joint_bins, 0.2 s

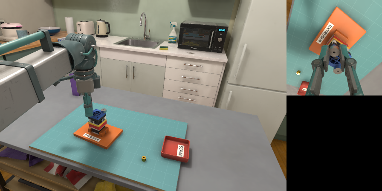R joints -4 96 106 97 0 -96 63, 707 47 921, 0 0 -100, 85 52 0, 19. Torso joints 585. Camera 258 -292 1271, 85 26 -47, 31 -95 4

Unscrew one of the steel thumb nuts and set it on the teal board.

128 128 128 128 128 128 42 35 128
